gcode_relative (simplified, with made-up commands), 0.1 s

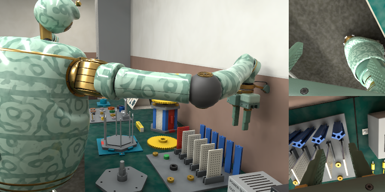R 456 -591 222, 0 0 -100, -62 -78 0, 40. L 382 398 323, 0 1 -100, 0 -100 -1, 110. Base. Camera -400 -736 487, 82 54 -20, 55 -83 1

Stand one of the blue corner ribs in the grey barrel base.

T1 G91 G1 X0.0 Y1.3 Z-8.6
